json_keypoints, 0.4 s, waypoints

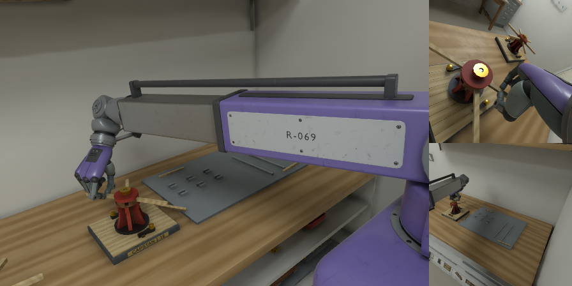R 704 274 92, 3 -4 -100, -56 83 -5, 0, tips 17 38 103, 19 57 103, 7 32 70, -8 28 64, -17 31 56. Base. Camera -27 439 498, 76 -54 -37, -60 -79 -7
{"arm": {"points": [701.3, 278.9, 211.4, 709.9, 265.7, 92.0, 698.8, 282.2, 91.0], "thumb": [17.4, 38.2, 103.1], "index": [19.1, 56.8, 103.2], "middle": [7.0, 32.4, 70.3], "ring": [-7.7, 28.5, 63.9], "little": [-17.2, 31.0, 56.4]}, "base": [0.0, 0.0, 0.000]}

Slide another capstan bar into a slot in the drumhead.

{"arm": {"points": [697.6, 273.4, 211.0, 705.6, 259.7, 91.6, 694.9, 276.6, 90.6], "thumb": [17.7, 41.0, 101.5], "index": [20.3, 53.2, 101.4], "middle": [7.0, 32.1, 70.6], "ring": [-7.8, 28.5, 63.2], "little": [-16.3, 30.3, 57.5]}, "base": [0.1, -0.1, 0.000]}
